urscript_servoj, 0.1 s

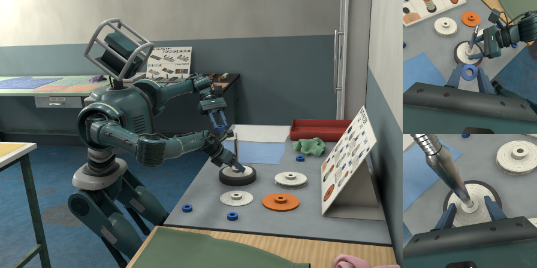R joints 88 35 -101 111 53 -42 43, 498 0 55, 47 53 -71, 76 -66 1, 66. L joints 92 63 -78 134 82 -57 25, 414 109 189, 45 -54 -71, -77 -64 0, 35. Torso joints 281. Base. Camera 823 -1546 712, -27 91 -31, 96 27 -6
servoj([1.5273, 0.6161, -1.7634, 1.9427, 0.9325, -0.7299, 0.7588]) # right
rq_move(102) # right
servoj([1.6007, 1.1002, -1.3625, 2.3344, 1.4314, -1.0016, 0.4382]) # left
rq_move(174) # left
set_torso([0.281])
set_base([0.000, 0.000, 0.0000])

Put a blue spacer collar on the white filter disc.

servoj([1.5572, 0.6627, -1.7550, 1.9978, 0.9633, -0.7481, 0.7499]) # right
servoj([1.6378, 1.0252, -1.3739, 2.2800, 1.4341, -1.0184, 0.4616]) # left
rq_move(183) # left
